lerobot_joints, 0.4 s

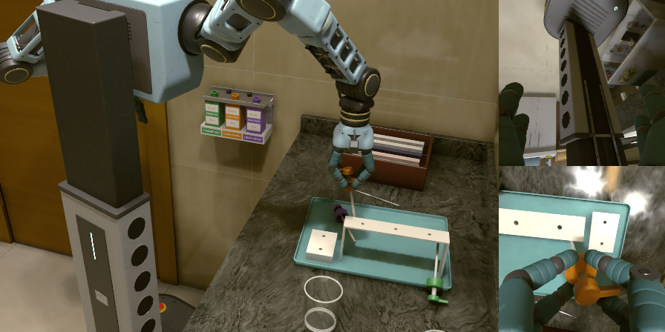R joints 40 141 -85 131 -81 47 51, 140 -524 1011, -5 -6 -100, -47 88 -2, 5, tips 19 -11 129, 19 10 130, -19 9 129, -19 -12 130. L joints -40 40 9 137 -112 106 -31, 155 228 924, -41 -39 -83, 54 -83 12, 112, tips 19 66 131, 19 -66 131, -19 -66 131, -19 66 131. Torso joints 803. Base. Camera -816 -958 1644, 69 51 -51, 60 -80 1
{"right_j1.pos": 40.4, "right_j2.pos": 141.1, "right_j3.pos": -85.5, "right_j4.pos": 131.0, "right_j5.pos": -81.4, "right_j6.pos": 46.9, "right_j7.pos": 51.5, "right_grip.pos": 4, "right_thumb_x.pos": 19.1, "right_thumb_y.pos": -10.6, "right_thumb_z.pos": 128.7, "right_index_x.pos": 18.6, "right_index_y.pos": 10.2, "right_index_z.pos": 129.6, "right_middle_x.pos": -18.6, "right_middle_y.pos": 8.8, "right_middle_z.pos": 129.2, "right_ring_x.pos": -18.6, "right_ring_y.pos": -12.0, "right_ring_z.pos": 129.7, "left_j1.pos": -40.4, "left_j2.pos": 39.7, "left_j3.pos": 9.4, "left_j4.pos": 137.0, "left_j5.pos": -111.7, "left_j6.pos": 105.5, "left_j7.pos": -31.5, "left_grip.pos": 100, "left_thumb_x.pos": 18.6, "left_thumb_y.pos": 66.1, "left_thumb_z.pos": 131.0, "left_index_x.pos": 18.6, "left_index_y.pos": -66.1, "left_index_z.pos": 131.0, "left_middle_x.pos": -18.6, "left_middle_y.pos": -66.1, "left_middle_z.pos": 131.0, "left_ring_x.pos": -18.6, "left_ring_y.pos": 66.1, "left_ring_z.pos": 131.0, "t1.pos": 803.3, "forward.pos": 0.0, "left.pos": 0.0, "turn_left.pos": 0.0}

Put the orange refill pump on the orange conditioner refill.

{"right_j1.pos": 50.5, "right_j2.pos": 140.6, "right_j3.pos": -73.3, "right_j4.pos": 133.6, "right_j5.pos": -75.1, "right_j6.pos": 63.5, "right_j7.pos": 46.4, "right_grip.pos": 0, "right_thumb_x.pos": 18.4, "right_thumb_y.pos": -3.5, "right_thumb_z.pos": 125.9, "right_index_x.pos": 18.6, "right_index_y.pos": -4.4, "right_index_z.pos": 122.2, "right_middle_x.pos": -18.6, "right_middle_y.pos": -4.0, "right_middle_z.pos": 122.6, "right_ring_x.pos": -18.6, "right_ring_y.pos": 3.4, "right_ring_z.pos": 122.4, "left_j1.pos": -40.1, "left_j2.pos": 39.7, "left_j3.pos": 9.3, "left_j4.pos": 136.9, "left_j5.pos": -111.6, "left_j6.pos": 105.6, "left_j7.pos": -31.3, "left_grip.pos": 100, "left_thumb_x.pos": 18.6, "left_thumb_y.pos": 66.1, "left_thumb_z.pos": 131.0, "left_index_x.pos": 18.6, "left_index_y.pos": -66.1, "left_index_z.pos": 131.0, "left_middle_x.pos": -18.6, "left_middle_y.pos": -66.1, "left_middle_z.pos": 131.0, "left_ring_x.pos": -18.6, "left_ring_y.pos": 66.1, "left_ring_z.pos": 131.0, "t1.pos": 802.9, "forward.pos": 0.0, "left.pos": 0.1, "turn_left.pos": 0.0}
